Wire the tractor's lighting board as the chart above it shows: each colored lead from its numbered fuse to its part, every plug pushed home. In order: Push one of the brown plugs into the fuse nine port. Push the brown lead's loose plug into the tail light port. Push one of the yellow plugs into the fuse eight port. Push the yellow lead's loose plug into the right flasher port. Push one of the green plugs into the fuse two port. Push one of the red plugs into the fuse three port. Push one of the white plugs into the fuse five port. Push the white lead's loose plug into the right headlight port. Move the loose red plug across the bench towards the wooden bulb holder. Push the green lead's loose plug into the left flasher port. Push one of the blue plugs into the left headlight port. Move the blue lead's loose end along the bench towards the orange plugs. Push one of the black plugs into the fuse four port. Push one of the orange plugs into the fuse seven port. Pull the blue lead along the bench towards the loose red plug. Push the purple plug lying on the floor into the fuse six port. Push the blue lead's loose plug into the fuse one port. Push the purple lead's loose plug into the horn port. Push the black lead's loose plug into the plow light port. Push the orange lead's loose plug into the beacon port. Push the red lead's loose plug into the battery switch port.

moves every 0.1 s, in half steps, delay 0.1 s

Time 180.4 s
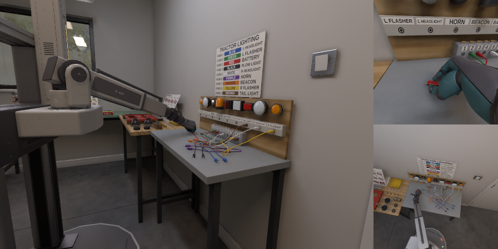C509 R509570595513578561599490492000t517536622i516563622m507536587r492531578l482532570e462528544

Rt499512495i501490498m500499498r500499498l501500499
R503504499t501524488i504475492m500498496r500499496l501499496
Rt503531482i507466486m500498496l502499496
Ri506468486m500498496r500499496l502499496
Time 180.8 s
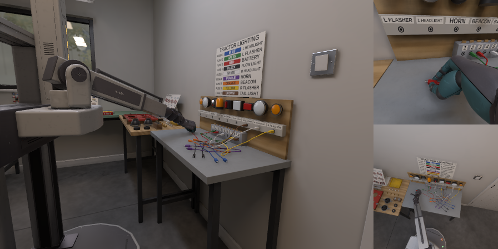C509 R509570595513578561599490492000t518540620i516561622m507535583r492530576l483531567e462528545

Rt503531482i507468485m500498496r500499496l502500496
Rt501525488i504475490m500498496r500499496l501499496
Rt500516493i503483495m500499496r500499496l501499496
R501492498500498500500t500518492i503481494m500499496r500499496l500499496
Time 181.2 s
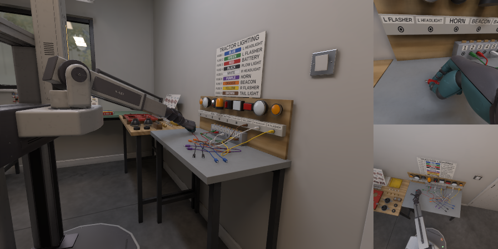C509 R510570595513578561599490492000t518541620i517562622m507533580r492529572l484530562e462528545

R498482496t499514494i500484495m500499496r500499496
R492474494500492500500t500513495i501486496m500499496r500499496l500500498
R482472490500484500500m500499496r500499496
R478472487502478501500m500499496r500500496l500501499
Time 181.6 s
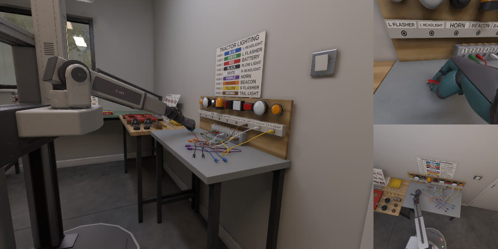C509 R507566594509579561599489498000t517540621i516562622m507532575r492528567l484530558e461524542

R473476483502476501500m500500497
R469482481500474500500t502515494i502485496m500500497l500501499
R468488483500476500500t502519491i503481494r500501497
R471492482500476500500t503521489i504477492m500501498
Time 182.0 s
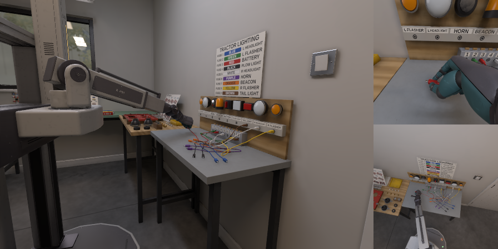C509 R501562591499579562598490514000t517541621i516562622m507532572r492528565l483531557e460521535

R471494482500476500500t503519491i504478493
R468496483500478500500t503520490
R464496482499476502500t503523488i504474491
R460498480501474503500t502522489i502476491
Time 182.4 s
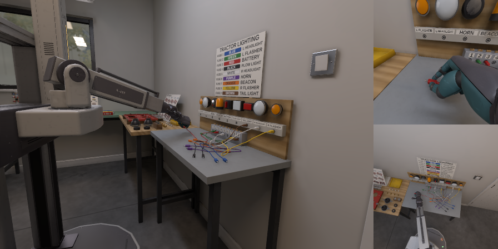C509 R492561587488579560594490533000t518541621i518562622m507533570r492529564l483531556e458520527

R457498478502470501500t502522488
R453500477500466500500t503524488i503475491
R449502475500464500500t504525486i502473489
R447504475501464503500t505528483i503469486
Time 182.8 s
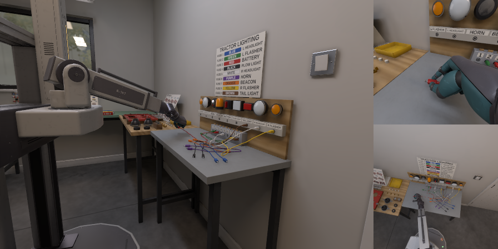C509 R483561583476579557586490551000t517541621i518562622m507533570r492529564l483531556e457519521

R447506475501462503500t504528484i505469487
R450508477499462502500
R451510476499462502500t502529483i506469487
R456514479499464502500i506468486
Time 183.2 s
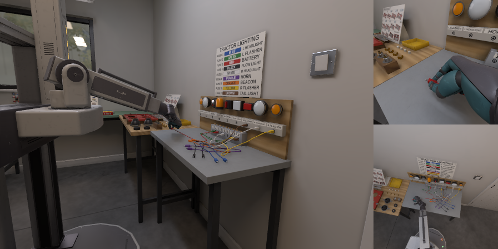C509 R471562577462578549569490571000t519541621i516561622m507533570r492529564l483531556e457520515

R465516483501468503500
R475518487501474503500
R484520491499482502500
R492520494500488500500t501526485i505471488
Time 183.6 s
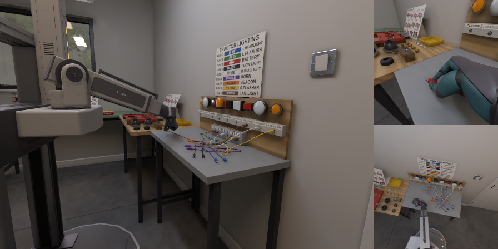C509 R463566574451578539552490585000t519542621i516562622m507533570r492529564l483531556e459524513

R498520496500494500500t500518491i504479493m500499499r500500498l501500500
R502516497t499509496i501489497r500500499
R501512498t500501500i499500500m500500501r500500501l500500501
R501506498t501500500i499500500m500501501r500500501l500500501
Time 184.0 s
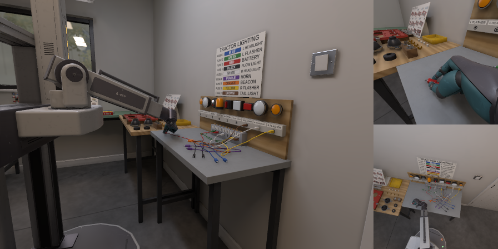C509 R463569573450578538550490586000t519540621i516563622m507532570r493529564l483531556e460527513

Rt501500500i499500500
Rt500500499r500500499
Rt500499500i499500500
Rt499495499i500504500m500500501r499500500
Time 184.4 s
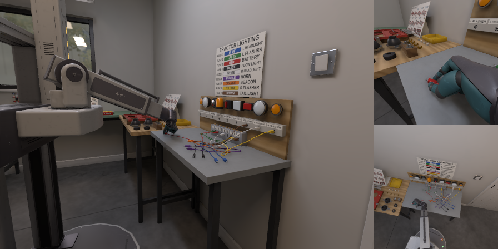C509 R463570573450578538550490586000t520539621i515564622m507533570r493529565l483531557e460527513

R503498499t498488500i500508500m500500503r499500503l500500502
R503492499t497489500m500500508r499501510l500500509
R501484498t497493501i500504500m500500509l500500507
R501472498i499500500m500502510l500501509
